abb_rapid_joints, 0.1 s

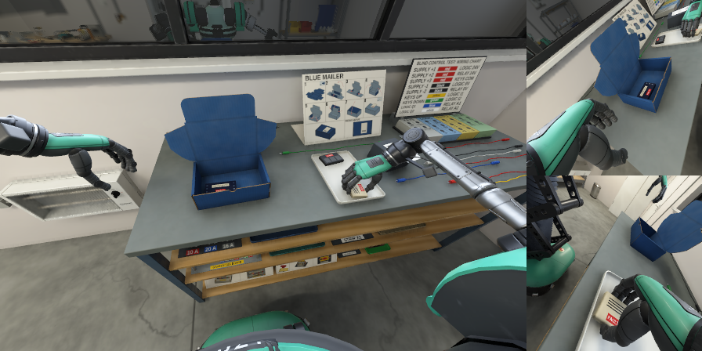R joints 29 62 -21 72 101 -88 -90, 440 -432 19, -1 0 -100, 14 99 0, 50, tips 16 14 124, 21 79 125, 4 79 125, -12 78 121, -27 75 109. L joints 39 66 -22 111 86 -73 -2, 474 263 188, -7 -11 -99, -82 57 0, 50, tips 15 -15 125, 21 -80 125, 4 -80 125, -12 -80 122, -27 -82 109. Torso joints 291. Base. Head -12 41. Camera 116 -17 497, 68 -15 -72, -20 -98 2
T_ROB_R: MoveAbsJ [29.3,61.7,-21.0,71.6,100.7,-87.9,-89.7], vmax, fine, tool0;
T_ROB_R: g_MoveTo 49.6;
T_ROB_R: Set_thumb [16.0,14.0,124.3];
T_ROB_R: Set_index [21.0,78.6,125.0];
T_ROB_R: Set_middle [3.9,78.6,125.0];
T_ROB_R: Set_ring [-12.4,78.4,121.5];
T_ROB_R: Set_little [-27.0,75.5,109.2];
T_ROB_L: MoveAbsJ [38.9,66.5,-21.9,110.6,86.0,-73.4,-2.3], vmax, fine, tool0;
T_ROB_L: g_MoveTo 50.0;
T_ROB_L: Set_thumb [14.7,-14.7,124.5];
T_ROB_L: Set_index [20.8,-79.7,125.3];
T_ROB_L: Set_middle [3.9,-79.8,125.2];
T_ROB_L: Set_ring [-12.1,-80.3,121.6];
T_ROB_L: Set_little [-27.4,-82.0,109.1];
Set_torso [290.6];
Set_base [0.0,0.0,0.0];
Set_head [-11.5,41.3];

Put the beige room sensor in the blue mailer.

T_ROB_R: MoveAbsJ [29.5,62.8,-20.2,73.2,101.4,-88.9,-88.2], vmax, fine, tool0;
T_ROB_R: g_MoveTo 35.0;
T_ROB_R: Set_thumb [16.7,37.8,120.2];
T_ROB_R: Set_index [20.8,65.0,123.1];
T_ROB_R: Set_middle [3.9,71.1,123.8];
T_ROB_R: Set_ring [-12.5,76.1,121.4];
T_ROB_R: Set_little [-27.1,75.1,109.2];
T_ROB_L: MoveAbsJ [38.9,66.6,-21.8,110.7,86.1,-73.4,-2.3], vmax, fine, tool0;
T_ROB_L: Set_thumb [14.6,-14.7,124.5];
T_ROB_L: Set_middle [3.9,-80.2,125.2];
T_ROB_L: Set_ring [-12.1,-80.1,121.6];
T_ROB_L: Set_little [-27.5,-82.6,109.3];
Set_base [-0.1,0.1,0.0];
